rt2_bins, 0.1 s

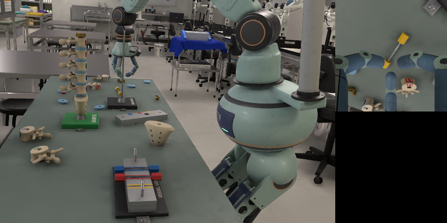R 368 -382 75, -1 0 -100, 99 12 -1, 22, tips 0 -19 133, 16 9 132, -16 9 132. Base. Camera 482 1003 378, -22 -93 -31, -98 20 8

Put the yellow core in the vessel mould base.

0 130 126 120 128 128 128 216 128 128 128 128 128 128 128 128 128 128 128 128
